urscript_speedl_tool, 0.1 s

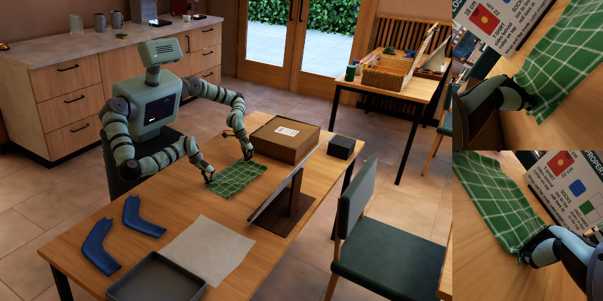R -60 957 1364, 0 100 0, 90 0 -44, 0, tips 12 40 101, 17 43 104, 4 36 102. L 124 956 1569, -2 100 2, -74 -2 67, 0, tips 11 -43 103, 18 -38 104, 3 -39 104. Base. Camera 968, 1 50 87, 100 -2 0

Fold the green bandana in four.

speedl(in_tool([0.000, 0.000, 0.000, 0.00, 0.00, 0.00]), a=5) # right
rq_move(255) # right
set_thumb([0.000, 0.000, 0.000]) # right
set_index([0.000, 0.000, 0.000]) # right
set_middle([0.000, 0.000, 0.000]) # right
speedl(in_tool([0.000, 0.000, 0.000, 0.00, 0.00, 0.00]), a=5) # left
rq_move(255) # left
set_thumb([0.000, 0.000, 0.000]) # left
set_index([0.000, 0.000, 0.000]) # left
set_middle([0.000, 0.000, 0.000]) # left
set_base([0.000, 0.000, 0.00])
